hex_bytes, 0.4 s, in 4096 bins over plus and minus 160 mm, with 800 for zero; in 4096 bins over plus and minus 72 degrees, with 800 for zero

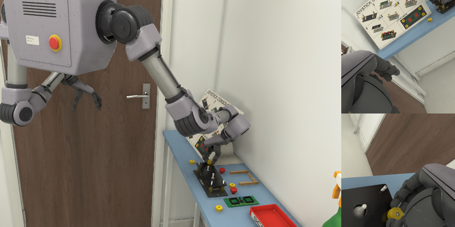R 213 619 1137, 1 100 1, -81 0 59, 16, tips 16 32 124, 22 62 125, 5 64 125, -12 43 56, -28 40 51. L -373 466 1306, 0 100 0, -94 0 -34, 96, tips 15 12 123, 26 -105 124, 5 -106 125, -16 -106 122, -40 -102 103. Base. Camera 1484, 2 34 94, 100 -6 0

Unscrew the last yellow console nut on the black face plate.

7FA8027F67FF80265AFB6800800800800800800800800800800800800800800800800800800800800800000800800800800800800800800800800800800800800800800800800
